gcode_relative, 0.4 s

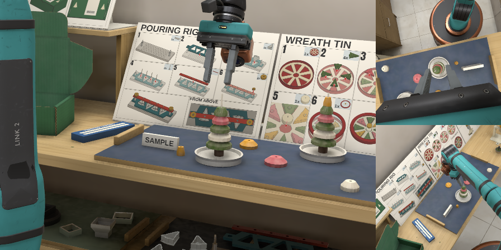R 446 -252 198, -38 1 -92, 3 100 0, 36. Camera -841 -634 432, 92 32 -25, 34 -94 4

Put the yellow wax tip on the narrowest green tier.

G91 G1 X-0.9 Y48.9 Z-46.7 A0.1 B0.2 C4.6 S36.1
